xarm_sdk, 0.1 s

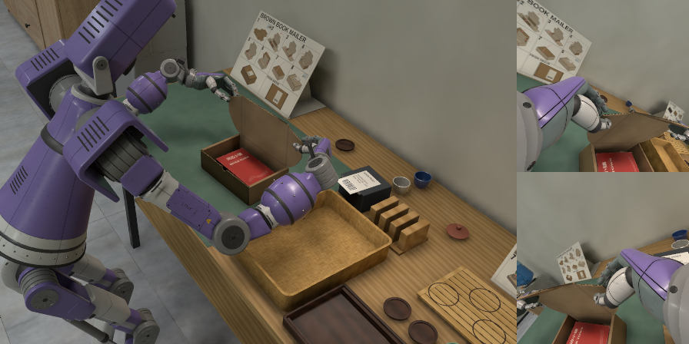R 621 -159 1001, -6 94 -34, 100 7 1, 20, tips 15 28 124, 21 61 125, 4 64 125, -12 64 122. L 591 185 999, 13 -93 -34, -99 -13 -1, 15, tips 15 -32 125, 21 -62 126, 4 -63 125, -13 -63 122. Base. Camera -261 -1156 1894, 47 64 -60, 82 -57 4
right.set_servo_cartesian([620.5, -158.8, 1001.1, 178.3, -70.1, 95.4])
right.set_gripper_position(175)
right.move_thumb(15.4, 27.8, 123.9)
right.move_index(20.7, 61.5, 125.1)
right.move_middle(4.1, 63.7, 125.1)
right.move_ring(-12.4, 63.6, 121.7)
left.set_servo_cartesian([591.5, 184.7, 998.6, -178.7, -69.8, -83.6])
left.set_gripper_position(136)
left.move_thumb(15.2, -32.2, 124.8)
left.move_index(20.9, -62.0, 125.7)
left.move_middle(4.4, -63.1, 125.4)
left.move_ring(-12.5, -63.0, 122.0)
base.move(0.0, 0.0, 0.0)

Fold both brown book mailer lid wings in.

right.set_servo_cartesian([621.6, -143.8, 996.1, 178.3, -70.1, 95.3])
right.set_gripper_position(122)
right.move_thumb(15.4, 30.8, 123.9)
right.move_index(20.7, 57.5, 125.1)
right.move_middle(4.1, 58.7, 125.1)
right.move_ring(-12.4, 58.6, 121.7)
left.set_servo_cartesian([591.0, 171.8, 993.6, -176.6, -70.0, -84.0])
left.set_gripper_position(56)
left.move_thumb(15.2, -37.2, 124.8)
left.move_index(20.9, -56.0, 125.7)
left.move_middle(4.4, -58.1, 125.4)
left.move_ring(-12.5, -57.0, 122.0)
base.move(0.1, 0.1, 0.0)
